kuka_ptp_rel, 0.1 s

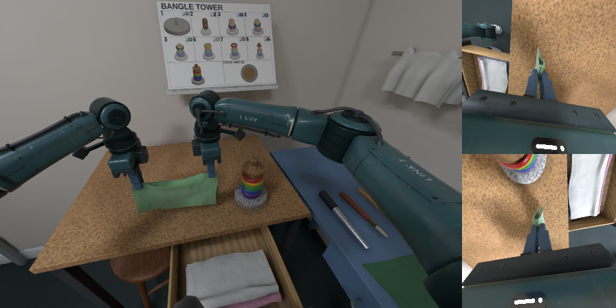R joints 91 15 -86 75 -90 94 -31, 521 -42 955, 0 1 -100, -100 -2 0, 4. L joints 80 32 -71 85 80 -104 142, 519 165 952, 0 1 -100, 100 2 0, 7. Torso joints 359. Base. Head -12 35. Camera 116 -18 1304, 80 -17 -57, -21 -98 0

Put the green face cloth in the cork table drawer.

R: PTP_REL {A1 -0.08, A2 2.43, A3 0.14, A4 3.98, A5 0.19, A6 0.10, A7 1.55}
R: GRIP(0.0)
L: PTP_REL {A1 -0.25, A2 -0.21, A3 -0.04, A4 2.18, A5 0.28, A6 -0.15, A7 2.38}
L: GRIP(6.8)
